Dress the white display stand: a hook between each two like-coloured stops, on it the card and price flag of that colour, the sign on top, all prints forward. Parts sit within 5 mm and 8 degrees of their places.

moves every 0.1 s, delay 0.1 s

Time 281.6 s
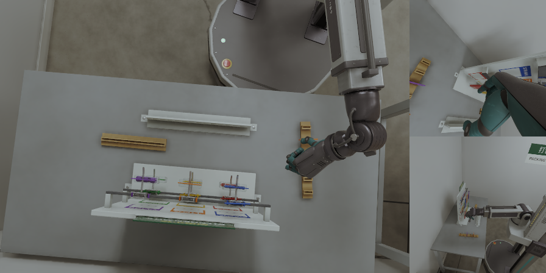C584 R564775267469588536444514418041t515506622i515588622m506536587r492532578l482532570e590725298

R511520508499518502500
R511520509499518502500
R511520509500518503500
R511521508500518503500
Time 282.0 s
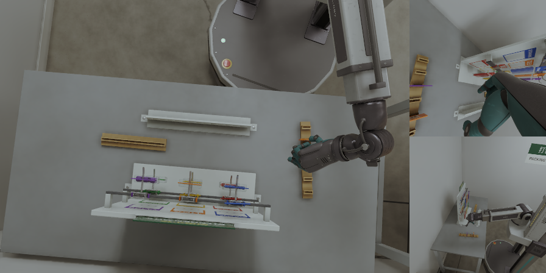C584 R570784271476587542423510437041t515506622i515588622m506536587r492532578l482532570e597734294

R511521508500518502500
R510520508500518502500
R510521508499518502500
R510521508499518502500
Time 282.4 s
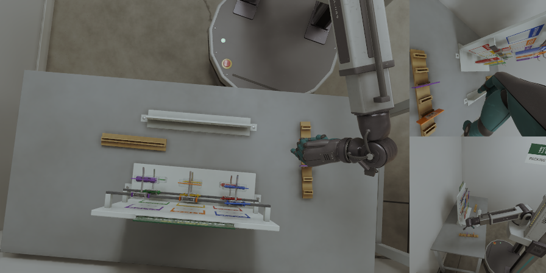C584 R574792275484587547410506457041t515506622i515588622m506536587r492532578l482532570e601740290

R510522508500518503500
R510523508500518503500
R509524507500517502500
R507523506500514502500
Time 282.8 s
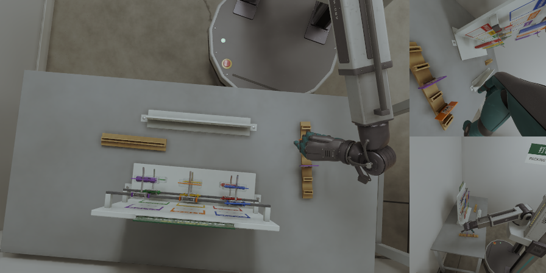C584 R580804279495587549401501487041t515506622i515588622m506536587r492532578l482532570e605753285

R504520504500510501500
R502515501500505500500
R500508500500502500500
hold
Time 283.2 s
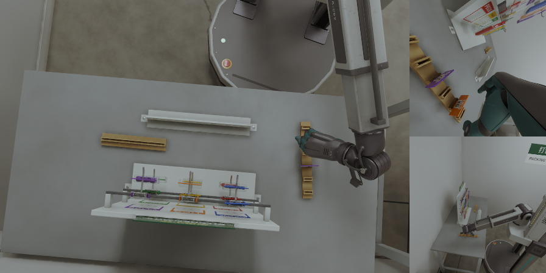C584 R583812281499587549400499500041t515506622i515588622m506536587r492532578l482532570e605759283

hold
R499507499
R498514499
R498516499500499499500
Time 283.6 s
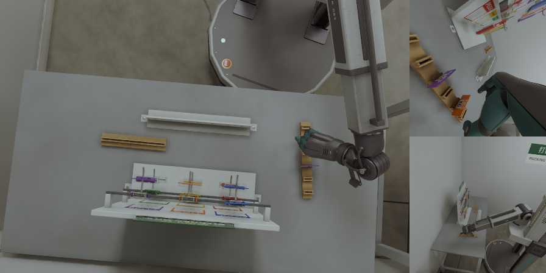C584 R583814281499587549400499500041t515506622i515588622m506536587r492532578l482532570e605761283

R499514499t500501500i500499500
R499512499t500504500i500495500
R499511500i500495500
R499507500t500503500i500494500
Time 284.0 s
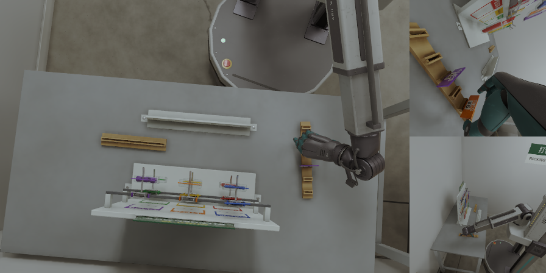C584 R582820281500587549400500499038t515508622i515585623m506537587r492532578l482532570e605766282

Rt500502500i500493500
Ri500492500
Rt500502500i500493500
Ri500496500
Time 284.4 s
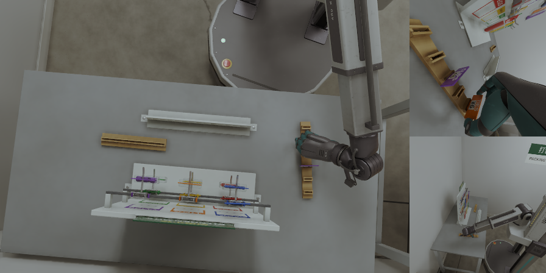C584 R583821281500587549400500499033t515510622i515578623m506536587r492532578l482532570e605767282

Rt500508499i500492500m500499497r500499497l501500498
R499499500t501512499i501487500m500498496r500499496l502499496
R499494499i501487499m500498496r500499496
R499488499t500512498i501484498m500498496r500499496l502499496
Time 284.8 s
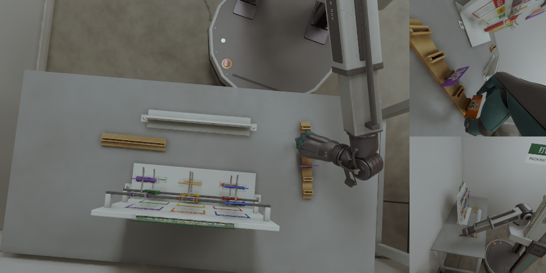C584 R583821281500587549400500499030t515512622i515578623m506535584r492531575l482531568e605766282

R497481499501498499500m500498496r500499496l502499496
R495476498501495499500m500499496r500499496l501499496
R490471496501490498500i502485499m500499496r500499496l501499496
R486469494501485497500m501499496r500499496l501500497
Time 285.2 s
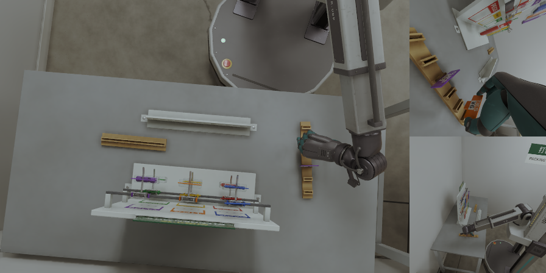C584 R581811280498587549400501493028t515512622i514577623m506533579r492530571l483530562e604756284

R485469493501483497500m501499496r500499496l501500497
R484471493501482497500m500499496r500499496
R483473492502482497500m500499496r500499496
R483473492502482497500m500500497l500501499
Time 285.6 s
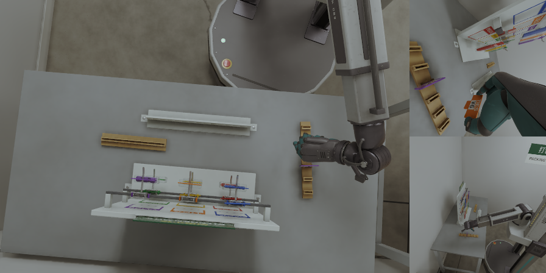C584 R574798277489586549406507468028t515512622i515578623m507532574r492528567l484530559e599744288

R484473492501482497500
R484474492501482497500m500501498r499501498l500501499
R483474492501482497500
R482474492501482497500
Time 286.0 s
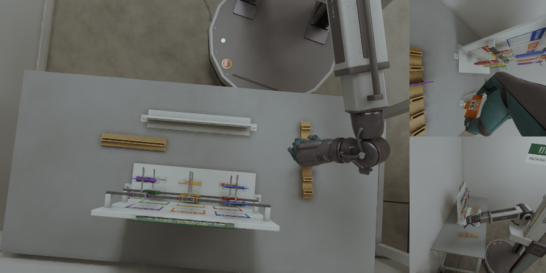C584 R568787274481586548416511446028t515512622i515578623m507532571r492528565l483531557e595736292

R483474492501483497500t499511498r500500498
R483473492501483497500
R482474492501482497500
R481474493501482497500
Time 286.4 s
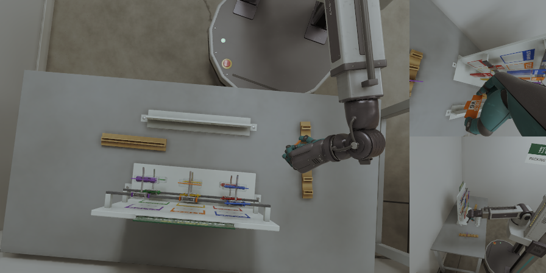C584 R559774270472586542437516424028t514512622i515578623m507532570r492528564l483531556e585722297

R482474494501482497500
R482474494501482497500
R481474494500482497500
R481474495500482497500
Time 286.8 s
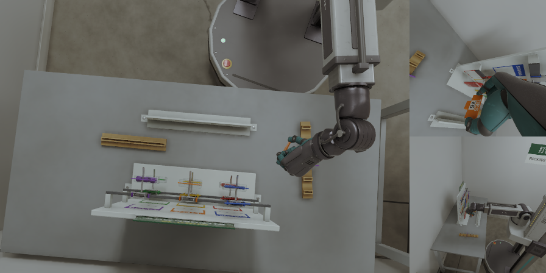C584 R552762267465587535461520410028t514512622i515578623m507532570r492528564l483531556e576712301

R482474496500482498500
R482474496500482498500
R481475496500482498500
R481476495500482498500
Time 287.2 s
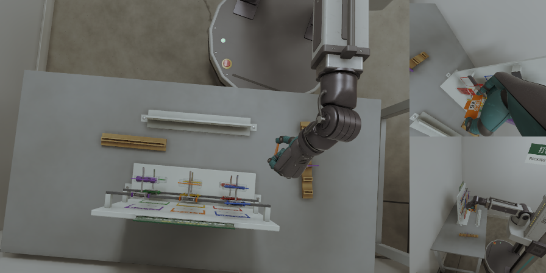C584 R544750265459588524488521403028t514512622i515578623m507532570r492528564l483531556e565702305

R481476496499482498500
R481476496498482499500
R481478496498483499500
R481479496498483499500
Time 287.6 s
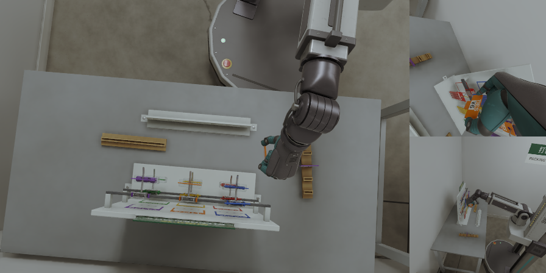C584 R536740263456589510516519403028t514512622i515578623m507532570r492528564l483531556e554693307

R480480496498482499500
R480481495498482499500
R480483494497482500500
R479485495497482500500
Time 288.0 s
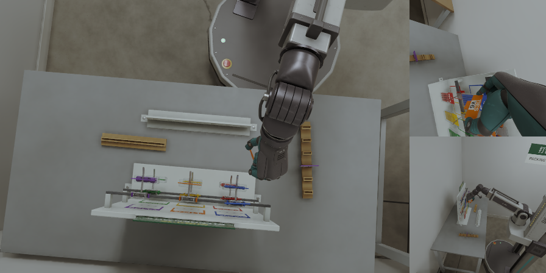C584 R528731260456590496541516410028t514512622i515578623m507532570r492528564l483531556e542687308

R478486494497482499500
R478486493497482499500
R478488493497483499500
R478489492497483499500
